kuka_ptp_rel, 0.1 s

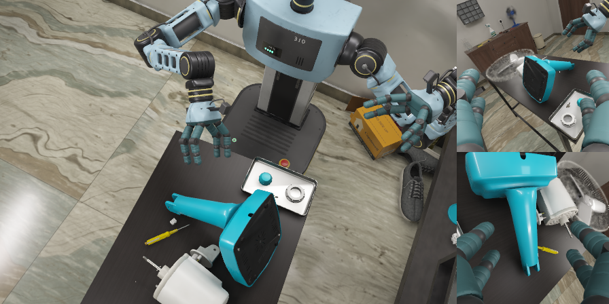R joints 78 27 -49 101 -121 77 -103, 589 -16 215, 66 49 -57, 75 -42 50, 82, tips 19 -50 131, 19 49 131, -19 49 131, -19 -49 131. L joints 21 55 51 127 -76 87 -110, 377 335 334, 80 -57 -17, -59 -73 -35, 112, tips 19 66 131, 19 -66 131, -19 -66 131, -19 66 131. Torso joints 449. Camera 1023 210 1157, -44 -17 -88, -46 89 5

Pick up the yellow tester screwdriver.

R: PTP_REL {A1 1.11, A2 -2.16, A3 -1.17, A4 -2.96, A5 -0.45, A6 -0.07, A7 -0.88}
R: GRIP(83.2)
